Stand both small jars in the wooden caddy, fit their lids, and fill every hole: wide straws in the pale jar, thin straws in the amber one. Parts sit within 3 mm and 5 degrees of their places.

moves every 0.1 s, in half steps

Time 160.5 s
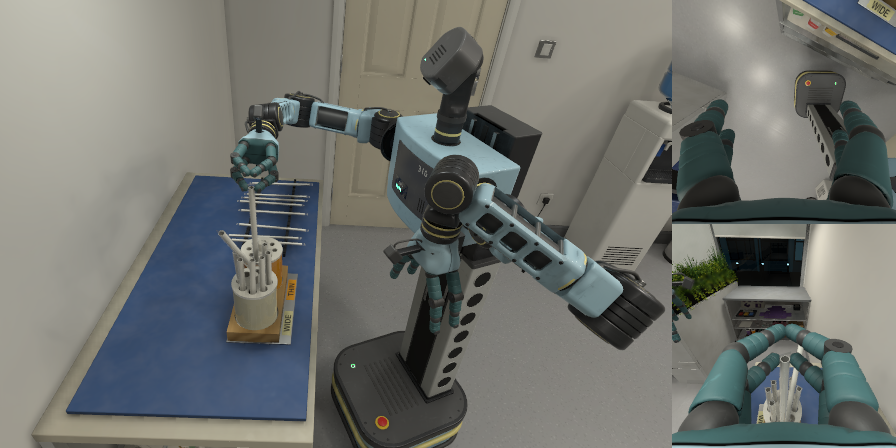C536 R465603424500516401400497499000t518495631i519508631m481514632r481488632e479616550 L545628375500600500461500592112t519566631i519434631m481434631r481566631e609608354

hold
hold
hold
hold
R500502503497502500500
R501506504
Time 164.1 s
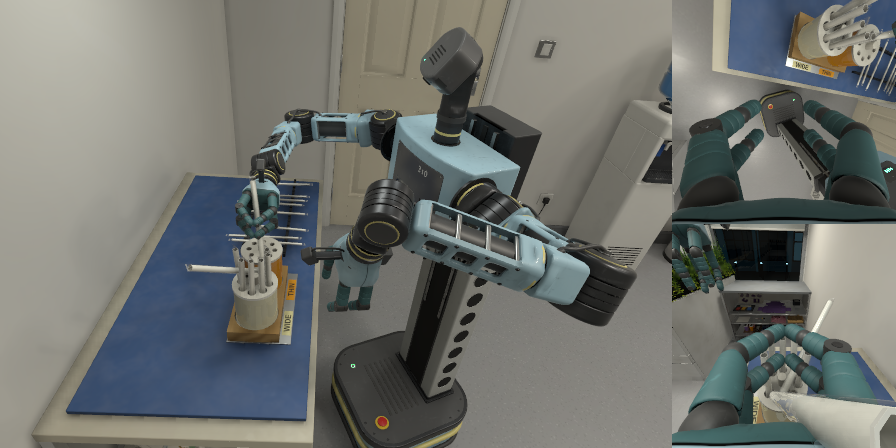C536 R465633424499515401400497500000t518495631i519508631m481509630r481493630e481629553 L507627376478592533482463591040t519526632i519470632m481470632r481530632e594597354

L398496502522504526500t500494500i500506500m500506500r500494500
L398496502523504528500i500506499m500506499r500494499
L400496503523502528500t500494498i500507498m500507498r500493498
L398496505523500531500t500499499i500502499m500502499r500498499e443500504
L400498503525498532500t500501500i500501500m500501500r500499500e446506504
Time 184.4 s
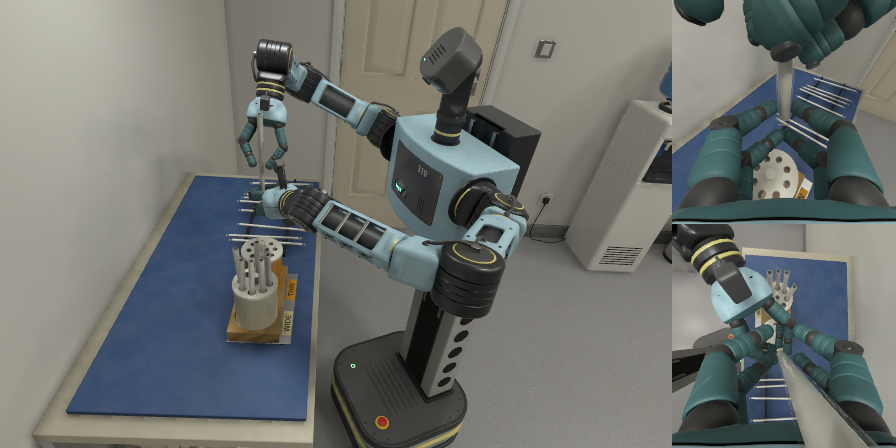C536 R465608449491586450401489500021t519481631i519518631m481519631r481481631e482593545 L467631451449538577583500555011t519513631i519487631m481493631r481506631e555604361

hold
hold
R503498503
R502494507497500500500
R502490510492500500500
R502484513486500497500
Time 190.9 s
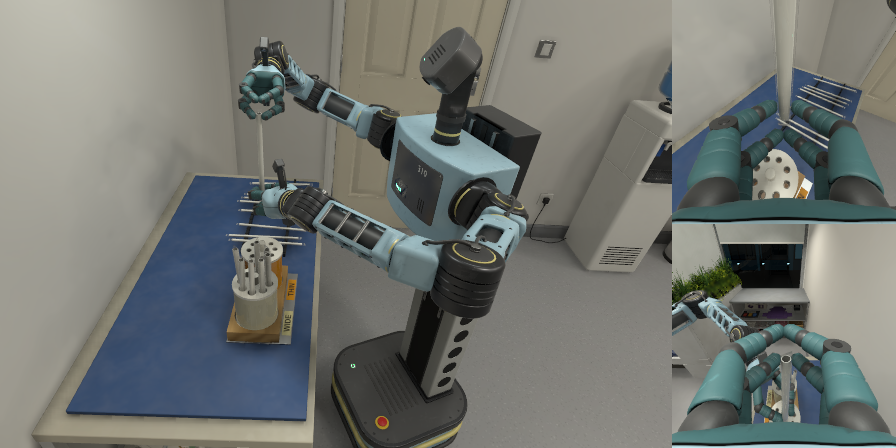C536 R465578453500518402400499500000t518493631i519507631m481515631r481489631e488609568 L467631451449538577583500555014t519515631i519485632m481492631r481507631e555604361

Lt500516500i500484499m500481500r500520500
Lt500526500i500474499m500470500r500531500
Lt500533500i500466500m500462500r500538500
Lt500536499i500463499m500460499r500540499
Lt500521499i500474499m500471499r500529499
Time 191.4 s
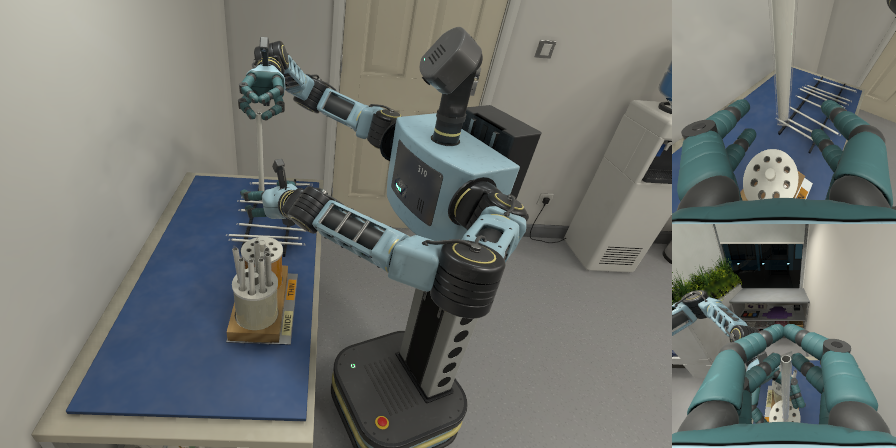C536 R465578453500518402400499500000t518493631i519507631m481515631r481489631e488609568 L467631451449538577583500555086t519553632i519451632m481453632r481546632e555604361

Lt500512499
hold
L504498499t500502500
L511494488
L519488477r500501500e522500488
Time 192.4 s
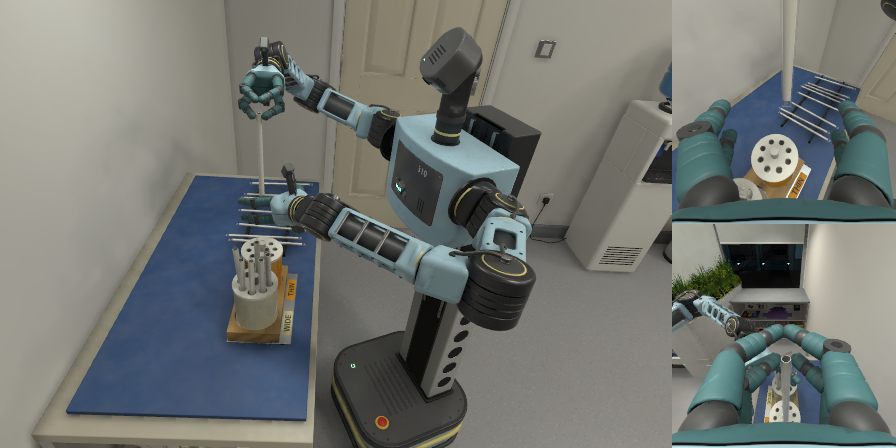C536 R465578453500518402400499499000t518494631i519507631m481515631r481489631e488609568 L472628440446538575582500558112t519564631i519436631m481436631r481564631e566605356

L539496396500480500500
L543500383500478500500
R503500497 L543500378500476500500
R501510487 L544504376501474499500
R498520470 L543510380501474499500
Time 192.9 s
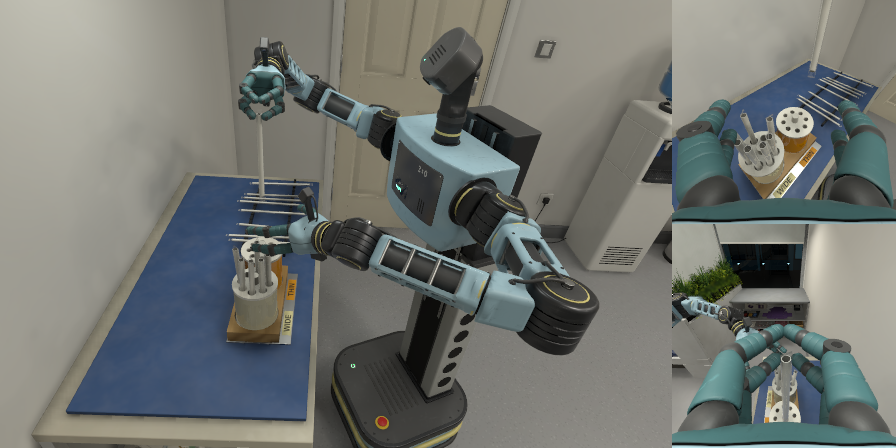C536 R465579452500518402400499499000t518494631i519507631m481515631r481489631e488609567 L480628415434537565570500571112t519564631i519436631m481436631r481564631e588610351

R493534452 L538538397500480500500
R490544438 L528566419499484499500
R486552425 L516584449
R483558420497500500500 L508584474
R483558420 L504570493
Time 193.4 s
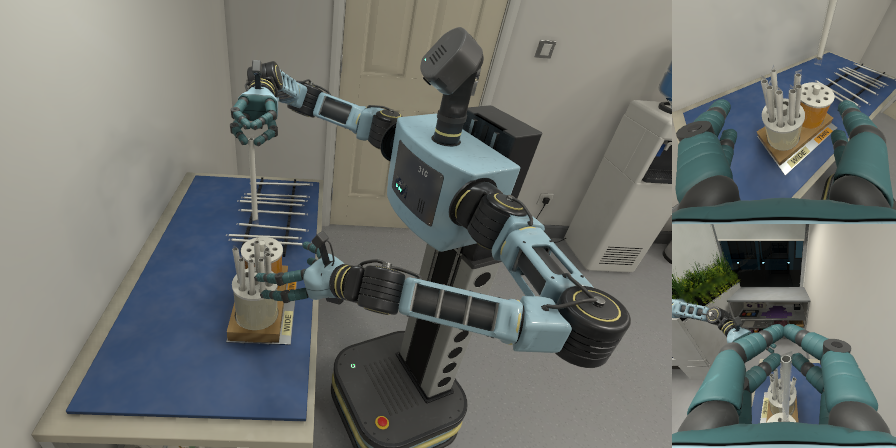C536 R463588439501517402400499499000t518494631i519507631m481515631r481490631e483611559 L485640398428537558562500578112t519564631i519436631m481436631r481564631e600616352

R484558421e475510443 L503552500
R493550427499502501500 L503528503
R501544432 L503512503
R507536449
R506530465
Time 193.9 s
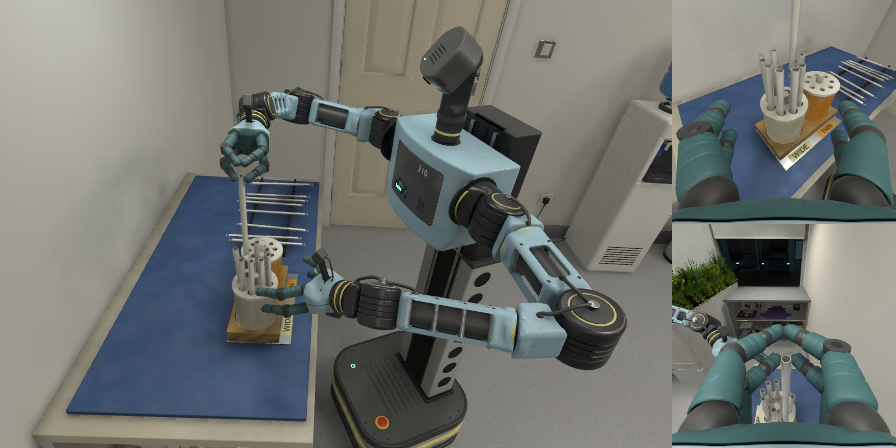C536 R461599423501516401400499499000t518494631i519507631m481515631r481490631e478612548 L486647398428538558562500578112t519564631i519436631m481436631r481564631e600617352

R504528484
R503524494
R503516503
hold
hold
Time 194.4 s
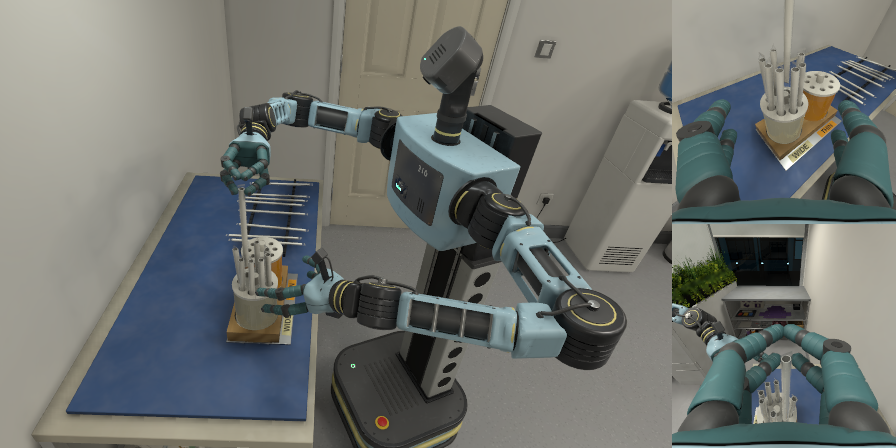C536 R461604420500516401400499500000t518494631i519507631m481515631r481490631e478614547 L486647398428538558562500578112t519564631i519436631m481436631r481564631e600617352

R501500501
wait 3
R501498504 L500498503
R500498506
hold
hold
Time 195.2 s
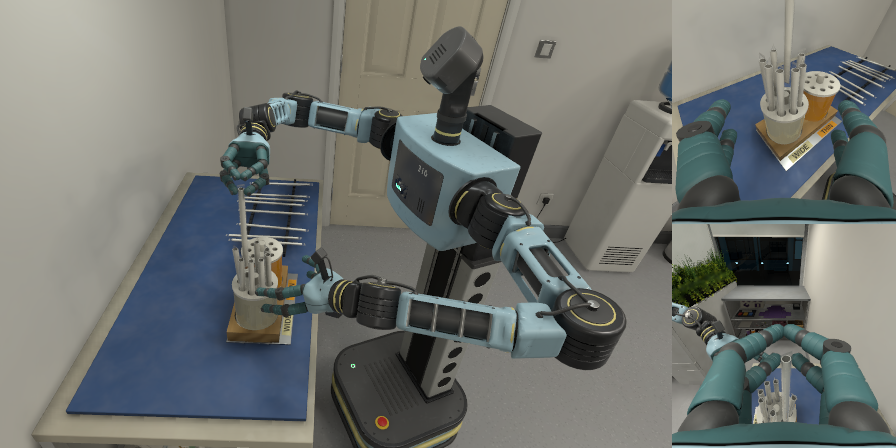C536 R461604421500516401400499500000t518494631i519507631m481515631r481490631e478614547 L485647398428538558562500578112t519564631i519436631m481436631r481564631e600617352

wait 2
R499500504499500499500
R497504506499500496500
R497508506
R500512506
R503518503499500499500
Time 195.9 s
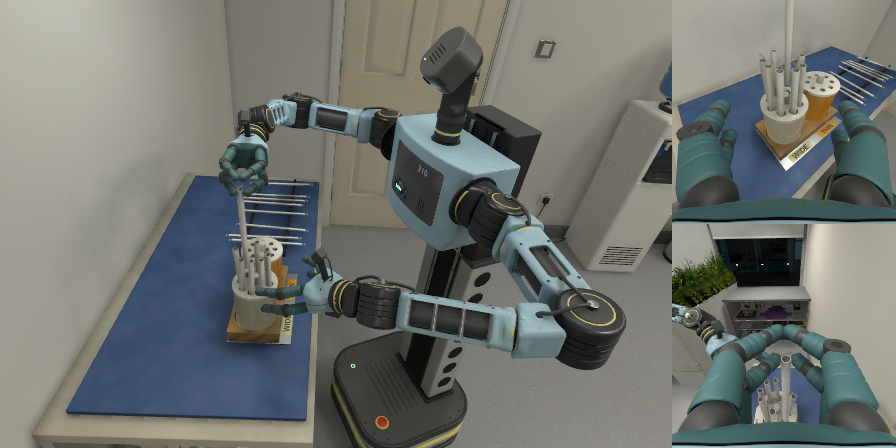C536 R460605421500516401400501500000t518494631i519507631m481515631r481490631e478615547 L485647398428538558562500578112t519564631i519436631m481436631r481564631e600617352

R503524503
R503536503
R503550503
R503568500
R503582500e503538503
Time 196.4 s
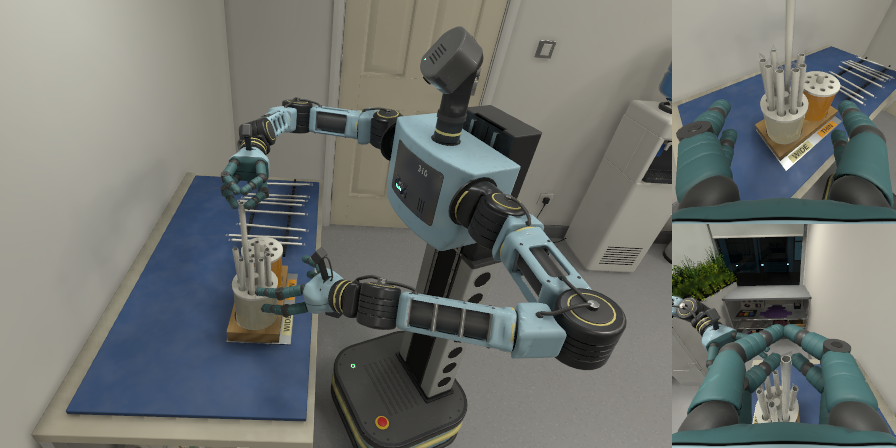C536 R460614421501515401400501500000t518494631i519507631m481515631r481490631e478620548 L485647398428538558562500578112t519564631i519436631m481436631r481564631e600617352

R503586500e504540504
R503582503
R503568503
R503552503
R501530501
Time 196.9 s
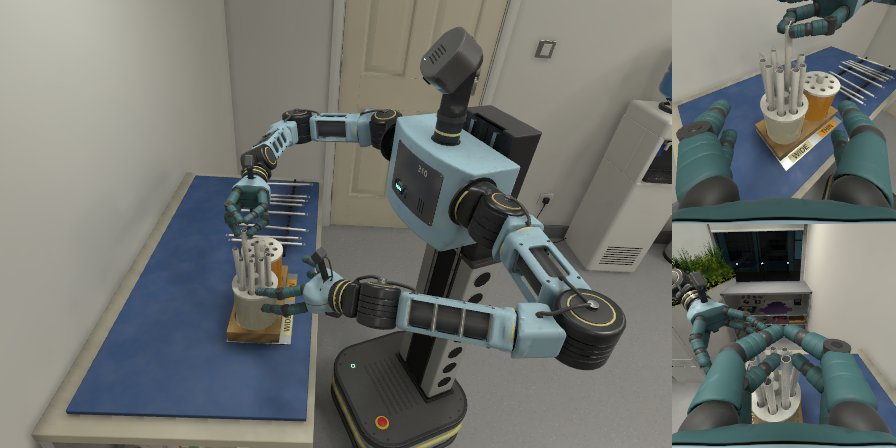C536 R460630421500515401400501500000t518494631i519507631m481515631r481490631e479629549 L485647398428538558562500578112t519564631i519436631m481436631r481564631e600617352

R501514501
hold
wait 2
Rt500501500i500498499r500503499
Rt500497500i500502500m500498500r500500499
Rt500493500i500507500m500499500r500496500
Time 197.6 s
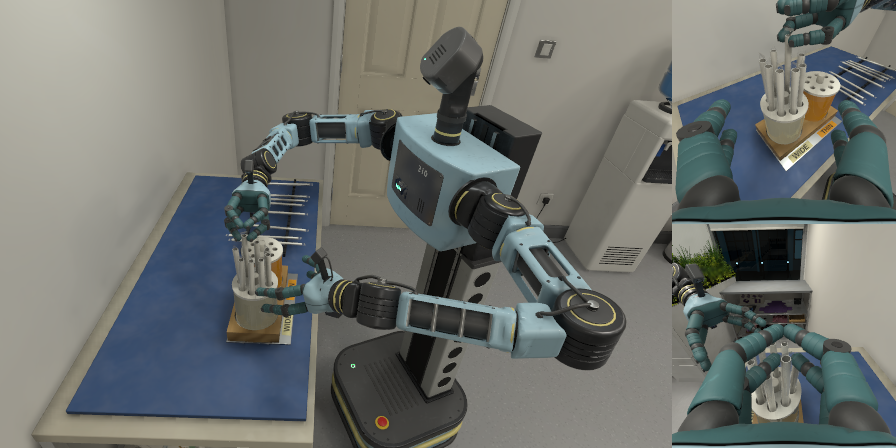C536 R460632421500516401400501500000t518493631i519507631m481515631r481489631e479630549 L485647398428538558562500578112t519564631i519436631m481436631r481564631e600617352

Rt500492500i500508500m500501500r500496500
Rm500501500r500496500
Rm500501500
R502498513m500499500r500499500
R499496533503502497500m500499500
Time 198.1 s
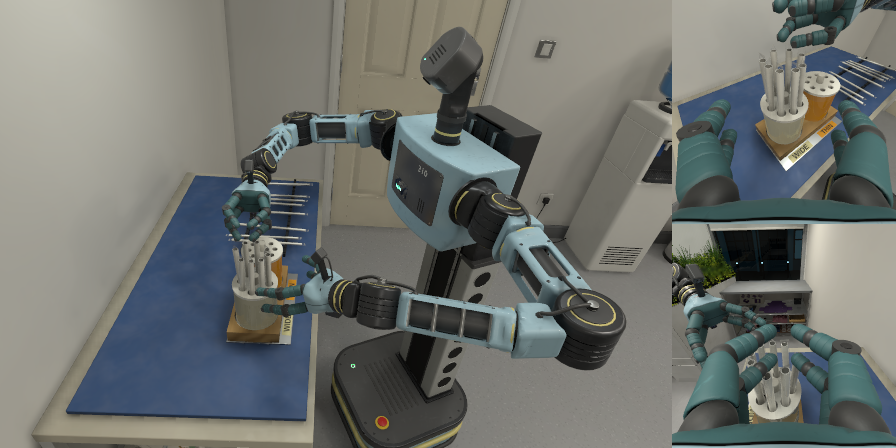C536 R460632421500516401400501500014t519485631i519515631m481516631r481484631e479630549 L485647398428538558562500578112t519564631i519436631m481436631r481564631e600617352

R493504560511508488500
R483518581522516477500
R474534597530522468500
R468544605537524461500
R465550608539526457500e531460560
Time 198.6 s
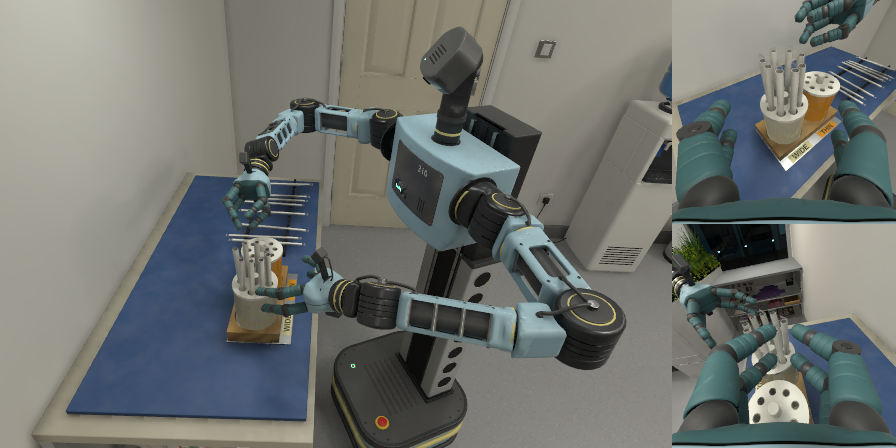C536 R456637438493531405402517512014t519485631i519515631m481515631r481484631e484623563 L485647398428538558562500578112t519564631i519436631m481436631r481564631e600617352

R464552610542528454500 Le497496500
R464552610543528455500 L501498501
R464552610543528455500
R463554611542530457500
R463554611540532458500
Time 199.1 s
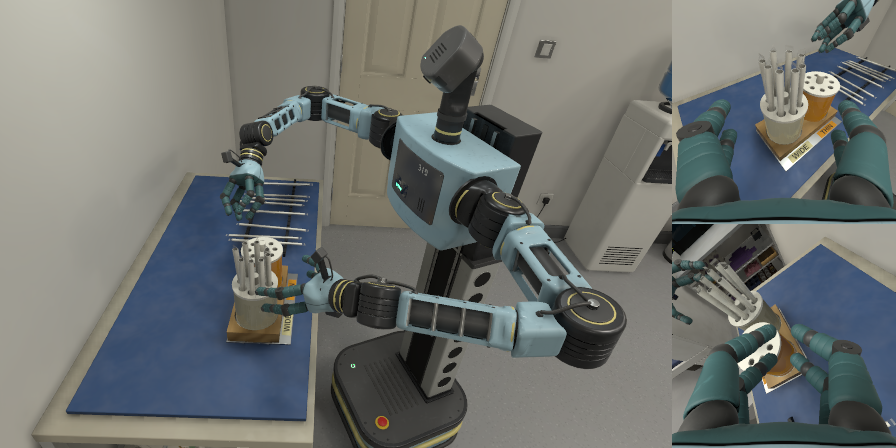C536 R448650462490560421418540540014t519485631i519515631m481515631r481484631e491617572 L485647398428538558562500578112t519564631i519436631m481436631r481564631e600617352

R460554611539534457500
R460554611539534457500
R460556611539536457500
R461558613539536457500
R461560615537536458500
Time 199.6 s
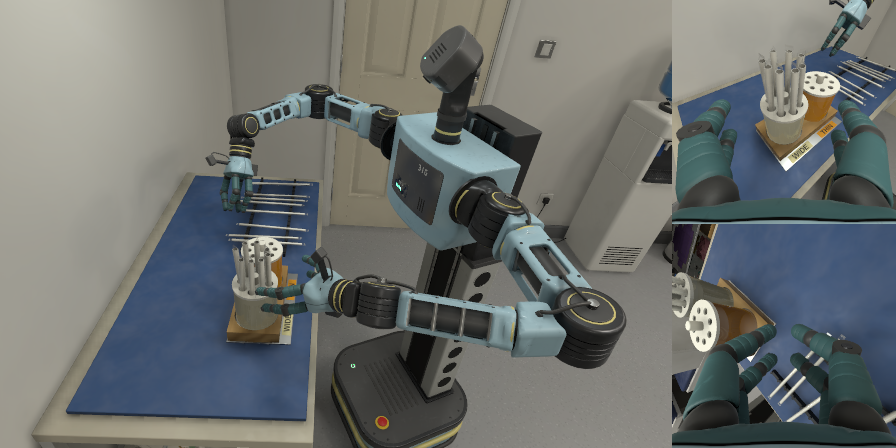C536 R440662486496581442447548570014t519485631i519515631m481515631r481484631e493617575 L485647398428538558562500578112t519564631i519436631m481436631r481564631e600617352

R464564618539536460500
R466568620540536461500
R467570618542538465500
R471568614543538469500
R475564607542536474500
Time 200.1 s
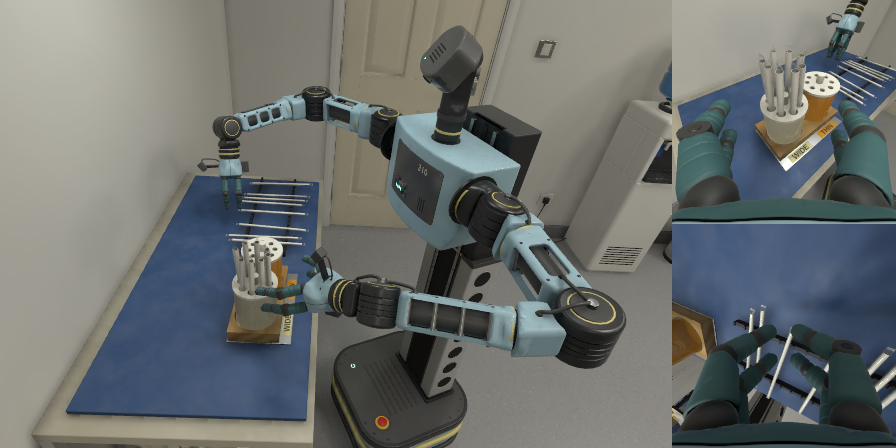C536 R433677512508594466482535592014t519485631i519515631m481515631r481484631e492618573 L485647399428538558562500578112t519564631i519436631m481436631r481564631e600617352

R481556589536530479500e481502476 Le497502500
R487544568528524485500
R491528544518514490500
R498512523510508496500
hold
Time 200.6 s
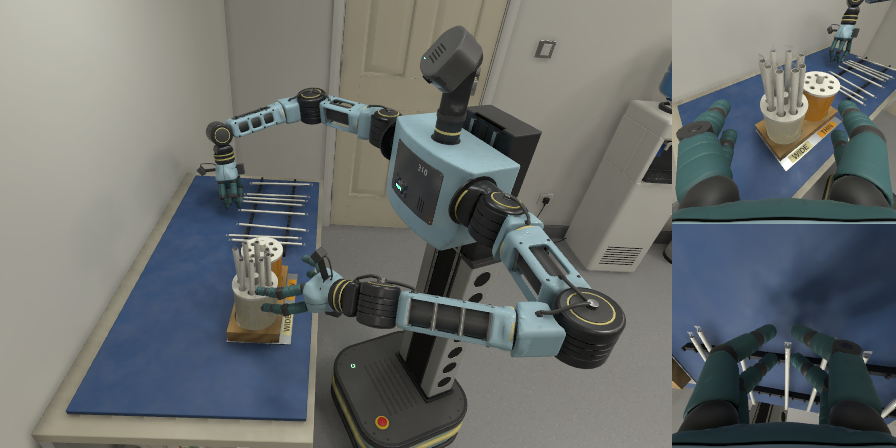C536 R430686527516597482501518598014t519485631i519515631m481515631r481484631e489619570 L485647399428538558562500578112t519564631i519436631m481436631r481564631e600617352

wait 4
R501500499
hold
R501498499
R501498499
hold
hold
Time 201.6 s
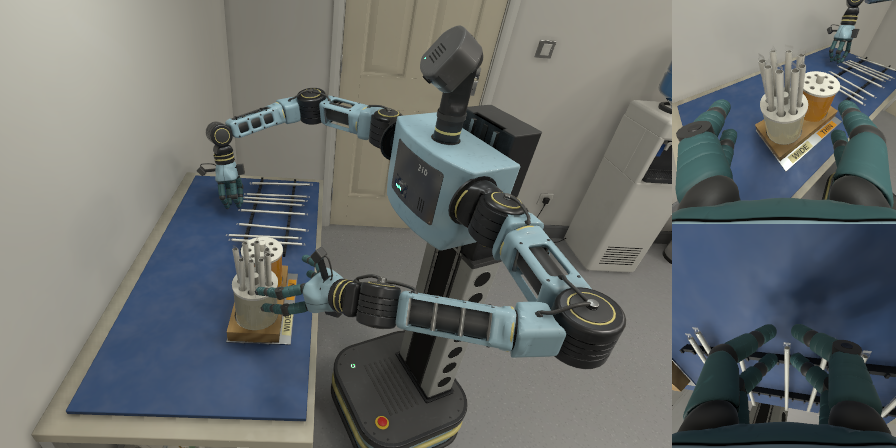C536 R430686527515597483502517598014t519485631i519515631m481515631r481484631e489619570 L485647399428538558562500578112t519564631i519436631m481436631r481564631e600617352

hold
L492508509
L479516519
Re496500499 L461530532501502501500e439494494
L448540542501504501500
L443542545499504501500
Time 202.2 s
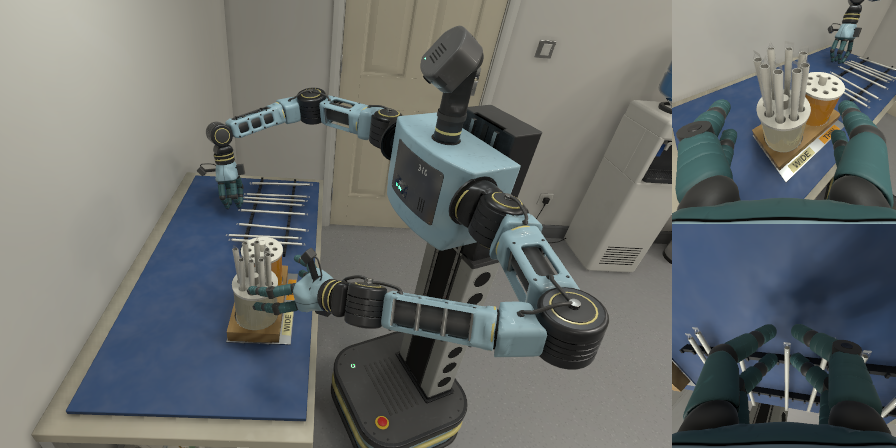C536 R430686527515597483502517598014t519485631i519515631m481515631r481484631e489619570 L479651403428537559563500577112t519564631i519436631m481436631r481564631e592616351

L447540543499504501500
L455530538
L465520530
L471514527500500500500
L474510525
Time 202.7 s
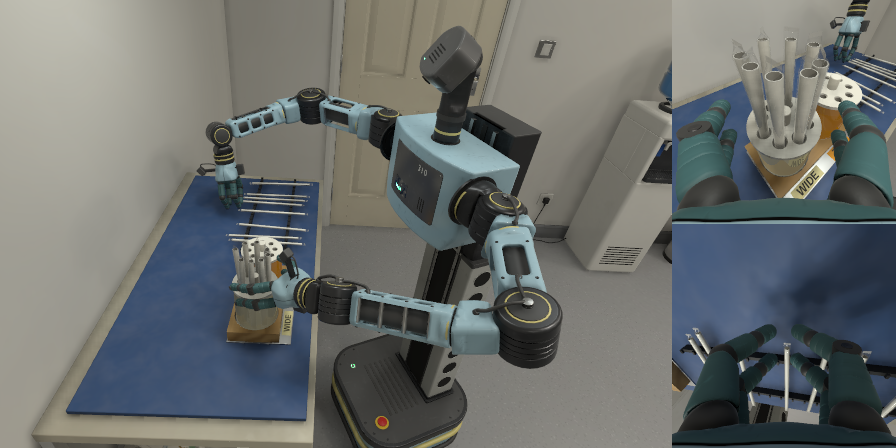C536 R430686527515597483502517598014t519485631i519515631m481515631r481484631e489619570 L470658411429537560565500576112t519564631i519436631m481436631r481564631e578618352

L475508523
L478506520
hold
L496500507
hold
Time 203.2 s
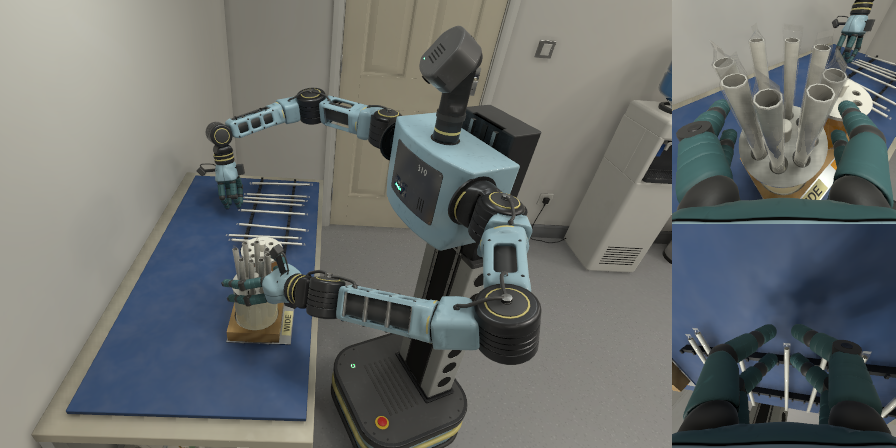C536 R429686527515597483502517598014t519485631i519515631m481515631r481484631e489619570 L465660415429537560565500576112t519564631i519436631m481436631r481564631e572618353

hold
hold
hold
L501498499
L503498497
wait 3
Lt500495500i500505500m500505500r500495500
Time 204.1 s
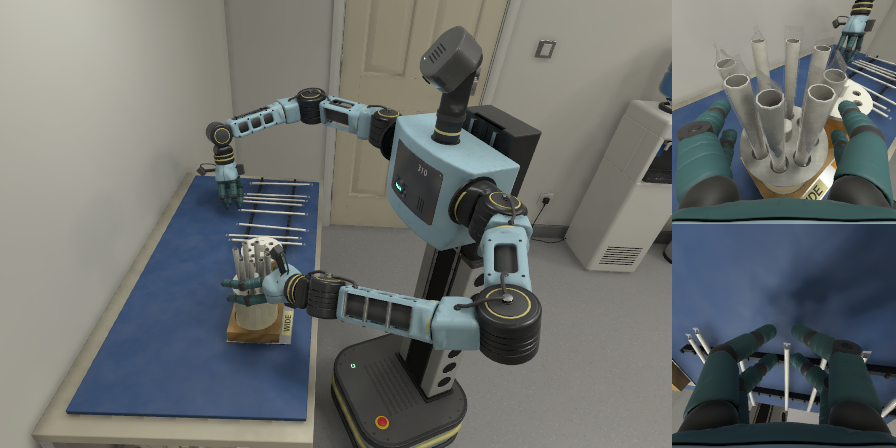C536 R430686527515597483502517598014t519485631i519515631m481515631r481484631e489619570 L465659415429537560565500576112t519564631i519437631m481437631r481564631e572618353

Lt500490500
Lt500495500i500505500
Lt500496500i500505500m500504500r500496500
Lt500498500i500504500m500504500r500496500
Lt500501500i500501500m500501500r500499500
Lt500497500i500505501m500505501r500495501
Lt500494501i500511502m500511502r500489502
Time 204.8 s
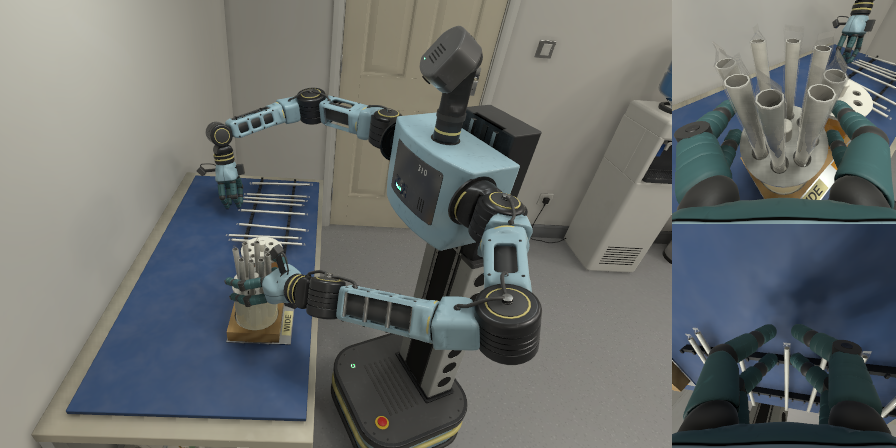C536 R430686527515597483502517598014t519485631i519515631m481515631r481484631e489619570 L465659415429537560565500576095t519556632i519445631m481443631r481557631e572618353

Lt500491501i500514502m500514502r500486502
Lm500514502r500486502
Lt500497500i500505500m500512502r500488502
Lt500506499i500489498m500501500r500498500
Lm500501499r500498499
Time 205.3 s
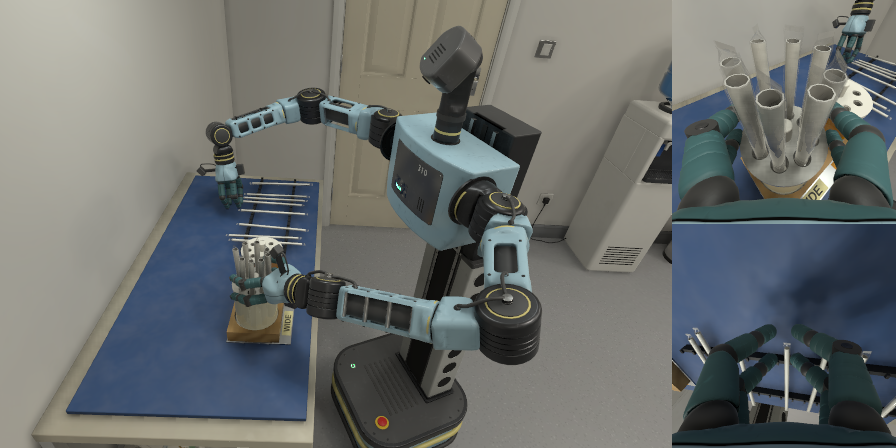C536 R430686527515597483502517598014t519485631i519515631m481515631r481484631e489619570 L465659415429537560565500576077t519549632i519456633m481444632r481556631e572618353

Lt500506499r500497499
Lm500503500
Lr500496500
Li500501500r500495501
Lt500496501i500506501m500509502r500490502
Lt500492501i500512501m500514502r500485502
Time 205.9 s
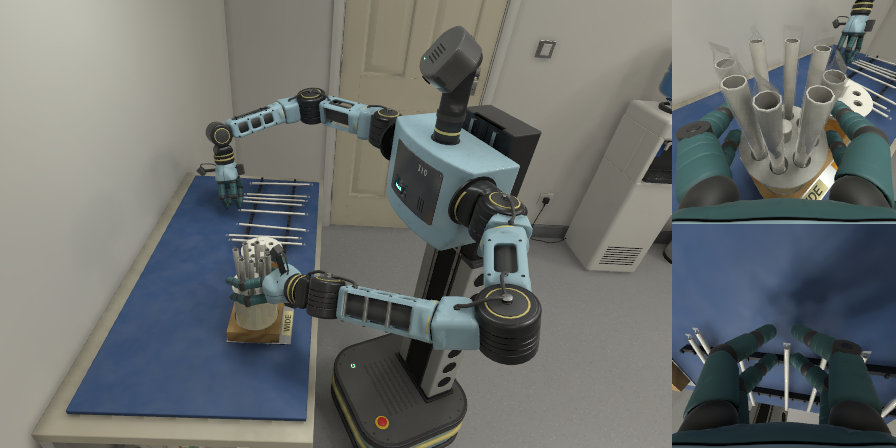C536 R430686527515597483502517598014t519485631i519515631m481515631r481484631e489619570 L465659415429537560565500576088t519553632i519449632m481444631r481556630e572618353

Lt500491501i500514501m500518502r500482502
Lm500517502
L503500500500498500500t500505499i500492499m500504501r500497501
L503498500500494500500
L501498501500492500500r500496501
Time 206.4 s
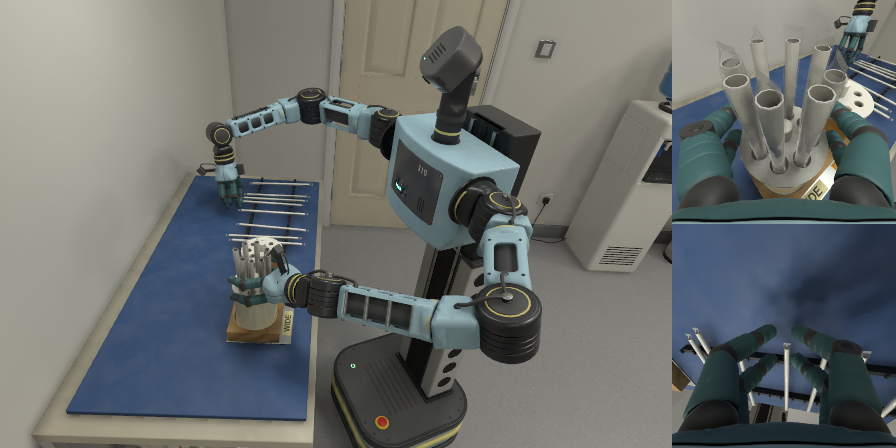C536 R430686527515597483502517598014t519485631i519515631m481515631r481484631e489619570 L465659415428537559563500577085t519551632i519450632m481444631r481557630e572618353

L501498501500492500500m500506500r500494501
L503498503500492500500r500493501
L503498503500492500500m500507500r500492501
hold
Lm500508502r500491502
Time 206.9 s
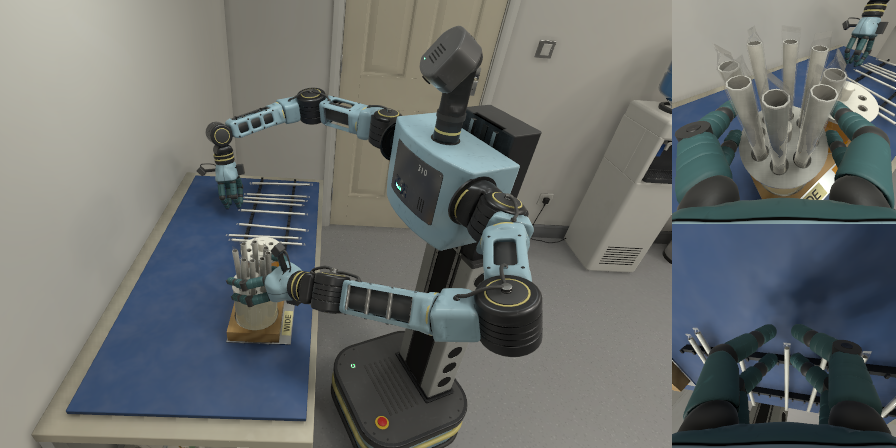C536 R430686527515597483502517598014t519485631i519515631m481515631r481484631e489619570 L465659415425537555559500581089t519552631i519448631m481444630r481556630e572614353

Lm500509502
Lr500490502
Lm500510502
Lm500511502r500489501
L501500501
L500500503m500512502r500488501
Lm500513502r500488501
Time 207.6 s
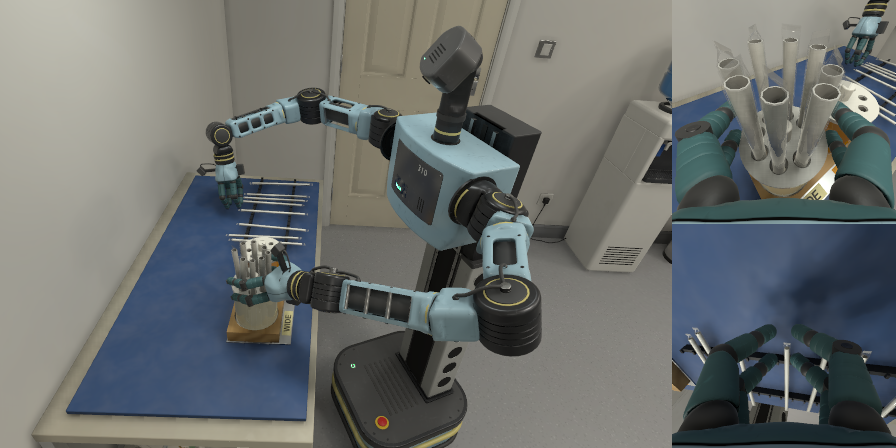C536 R430686527515597483502517598014t519485631i519515631m481515631r481484631e489619570 L465660415425537555559500581089t519552631i519448631m481444630r481555631e571614353

L500498503500502500500r500487502
L501498501m500514502
Lm500515502
Lr500486502
Lm500516502
Lr500485502
Lt500507500i500493500m500510503r500491503
Lt500513500i500487500m500502504r500498504
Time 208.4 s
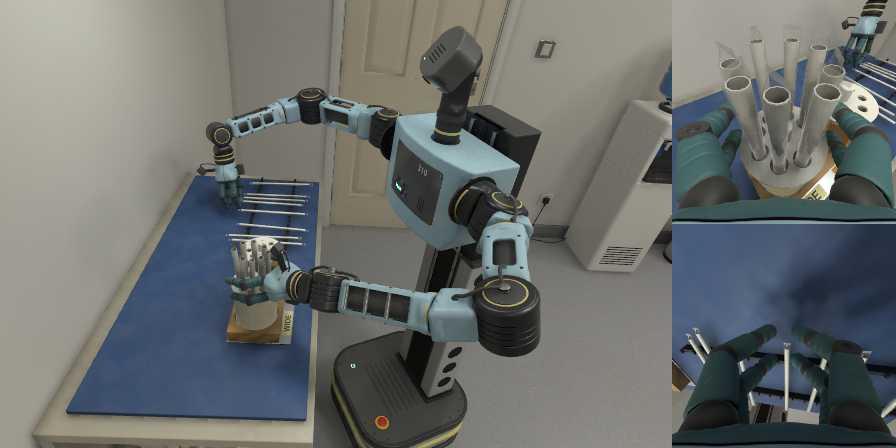C536 R430686527515597483502517598014t519485631i519515631m481515631r481484631e489619570 L464660416426537555560500580092t519554631i519446631m481444631r481556631e571614353

Lm500500504r500500504
Lm500499503r500501503
Lm500498501r500502501
Lm500498500r500502500
L503498500m500497500r500503499
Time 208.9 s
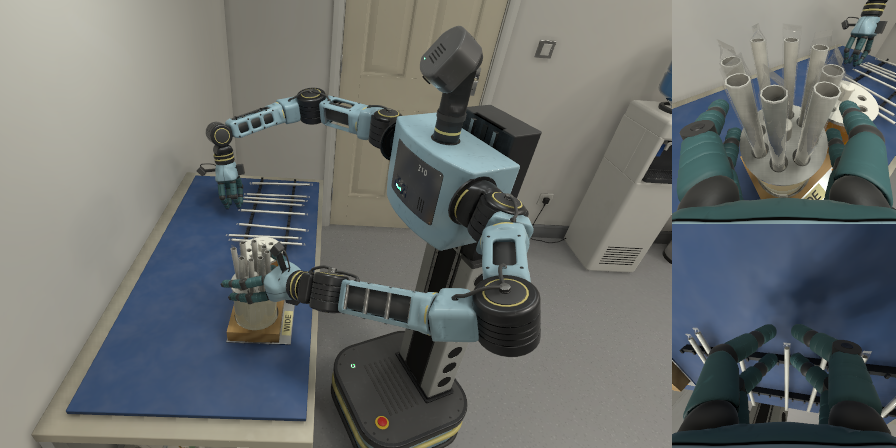C536 R430686527515597483502517598014t519485631i519515631m481515631r481484631e489619570 L464660415426538555560500580112t519566631i519435631m481441634r481559634e571614353

L511496494m500495498r500505498
L522494485r500505498
L535490478m500496498r500504498
L543486469
L549478466m500499499
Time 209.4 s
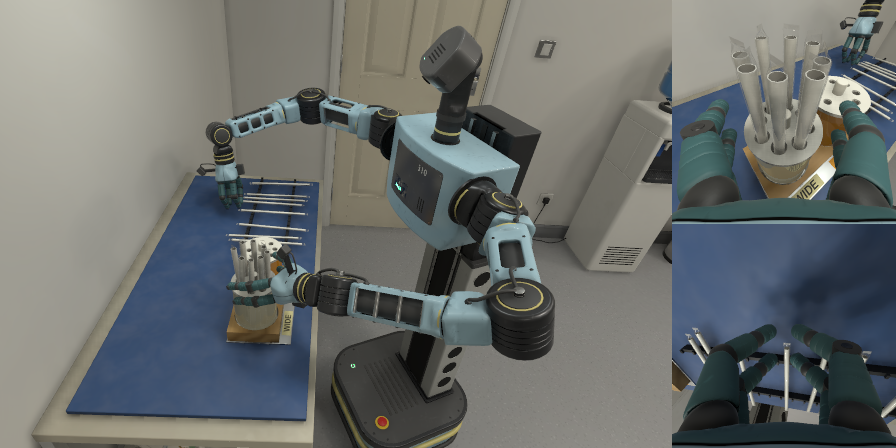C536 R430686527515597483502517598014t519485631i519515631m481515631r481484631e489619570 L469658412426537555560500580112t519566631i519435631m481436632r481565632e577614352

L552472464
L556460462
L560452461
L559448459
L554452464
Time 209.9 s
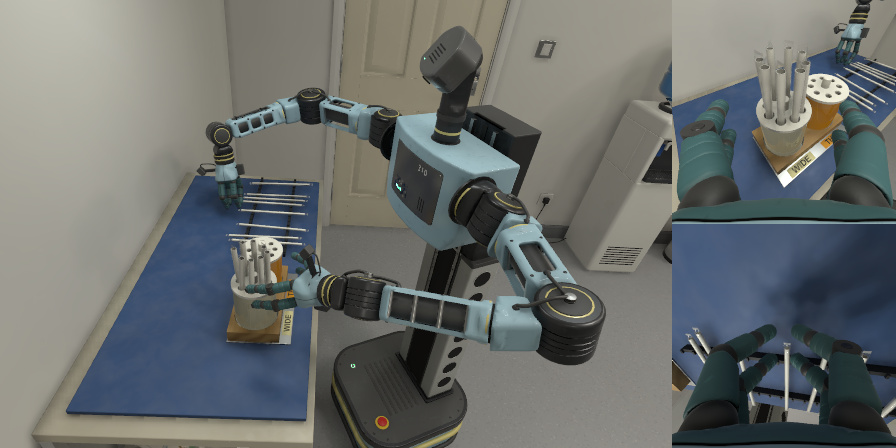C536 R430686527515597483502517598014t519485631i519515631m481515631r481484631e489619570 L481650404425537555560500580112t519566631i519435631m481435631r481565631e594614351

L542462471
L531472480
L517484488
hold
hold
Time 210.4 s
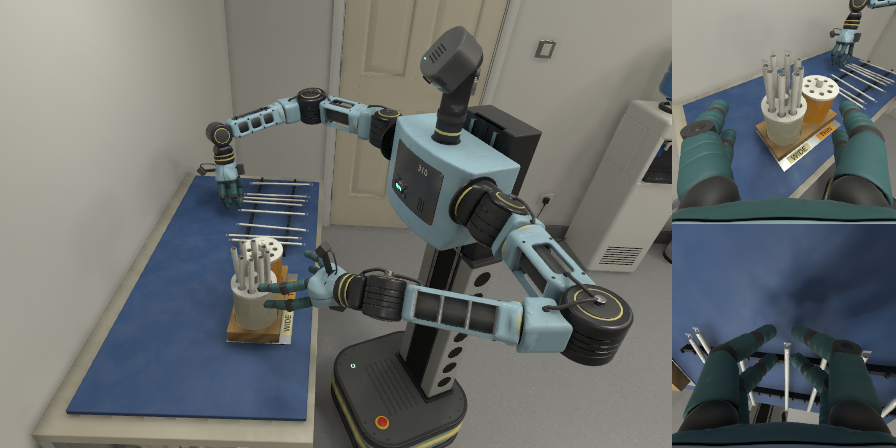C536 R430686527515597483502517598014t519485631i519515631m481515631r481484631e489619570 L487645399426537555560500580112t519566631i519435631m481435631r481565631e602615352

hold
L487510510500502500500
L472524520500504500500
L450540535500508500500e418488493
L434550542500510500500e399494495
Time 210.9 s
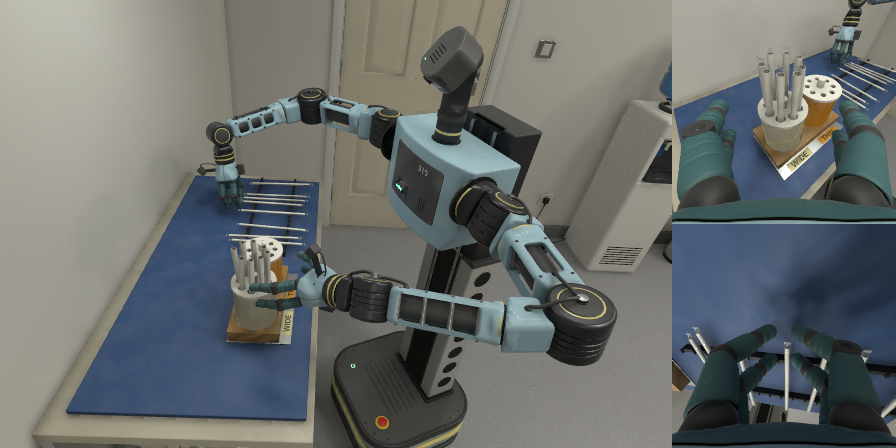C536 R430686527515597483502517598014t519485631i519515631m481515631r481484631e489619570 L481649403428537558562500578112t519566631i519435631m481435631r481565631e595614351

L429550548500508500500e395506499
L435544551
L449532545
L461524535499500501500
L472516526
